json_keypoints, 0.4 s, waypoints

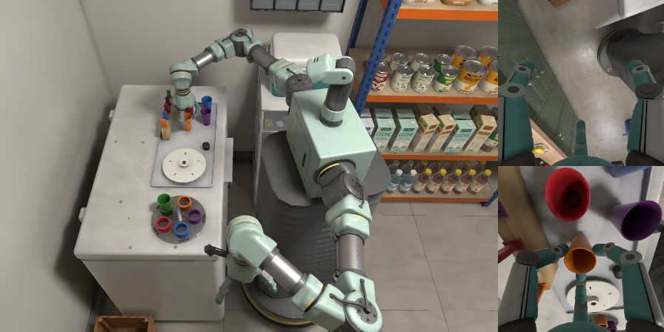R 436 -466 80, 0 -1 -100, -63 78 0, 40, tips 0 -29 146, 25 14 146, -23 13 146. L 359 361 289, 0 0 -100, 0 -100 0, 142, tips 0 82 147, 71 -41 147, -71 -41 147. Base. Camera 456 731 1275, -15 -59 -79, -98 21 3
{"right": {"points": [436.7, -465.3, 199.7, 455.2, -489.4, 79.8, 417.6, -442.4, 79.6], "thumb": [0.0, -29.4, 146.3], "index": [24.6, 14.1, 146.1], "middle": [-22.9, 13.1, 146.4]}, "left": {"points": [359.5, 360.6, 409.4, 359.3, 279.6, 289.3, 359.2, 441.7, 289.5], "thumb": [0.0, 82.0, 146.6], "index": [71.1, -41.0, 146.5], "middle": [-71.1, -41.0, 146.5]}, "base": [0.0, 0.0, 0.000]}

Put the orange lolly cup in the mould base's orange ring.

{"right": {"points": [446.2, -396.9, 237.0, 461.4, -413.8, 117.0, 431.2, -380.3, 116.9], "thumb": [0.0, -22.3, 143.9], "index": [15.0, 8.9, 142.1], "middle": [-13.3, 7.7, 142.3]}, "left": {"points": [359.1, 360.5, 409.6, 359.0, 279.4, 289.6, 358.9, 441.5, 289.6]}, "base": [0.1, 0.0, 0.000]}
